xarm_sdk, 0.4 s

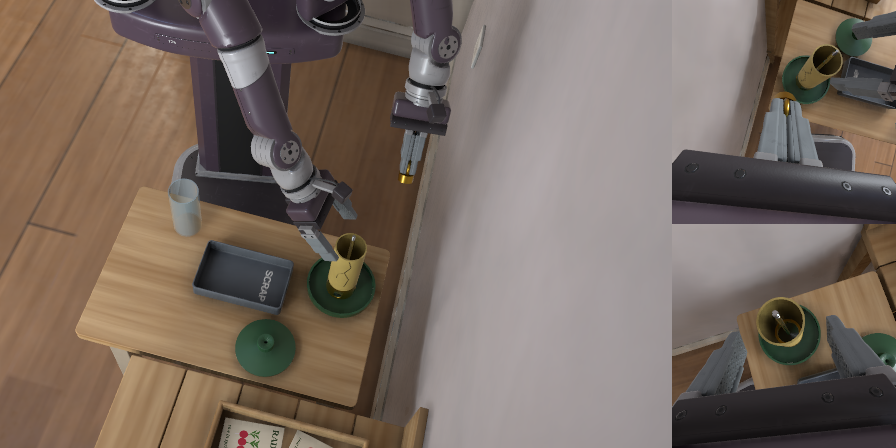R 454 237 214, 20 54 -82, 94 -33 1, 84. L 352 348 302, 52 -4 -85, -10 -100 -1, 5. Base. Camera 1085 134 1338, -50 7 -86, -4 99 11
right.set_servo_cartesian([453.5, 236.9, 213.7, 179.4, -35.4, 71.0])
right.set_gripper_position(759)
left.set_servo_cartesian([352.2, 348.1, 302.3, -179.5, -31.4, -5.8])
left.set_gripper_position(47)
base.move(0.0, 0.0, 0.0)

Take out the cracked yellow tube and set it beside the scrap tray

right.set_servo_cartesian([451.6, 240.8, 215.0, 179.7, -35.6, 71.3])
left.set_servo_cartesian([352.3, 347.2, 302.6, -179.5, -31.4, -5.9])
left.set_gripper_position(0)
base.move(0.2, 0.0, 0.0)
